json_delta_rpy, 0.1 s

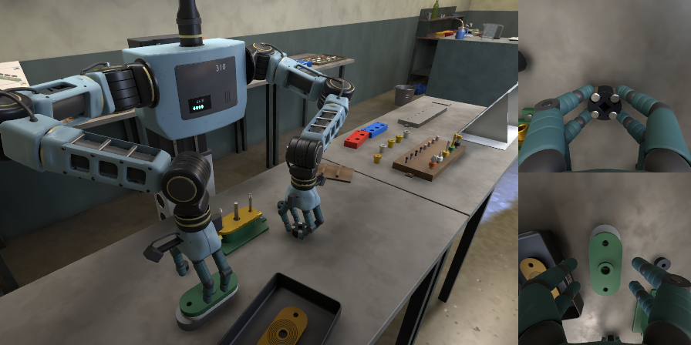R 451 -292 88, 0 0 -100, -100 2 0, 69, tips 19 -43 131, 19 43 131, -19 43 131, -19 -43 131. L 441 20 21, 0 -1 -100, 100 1 0, 27, tips 18 22 130, 19 -22 131, -19 -23 131, -19 22 131. Base. Camera 834 -503 554, -63 60 -49, 70 72 -2

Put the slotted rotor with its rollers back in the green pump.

{"left": {"position": {"x": 0.8, "y": -0.3, "z": 15.0}, "grip": 0.11}}
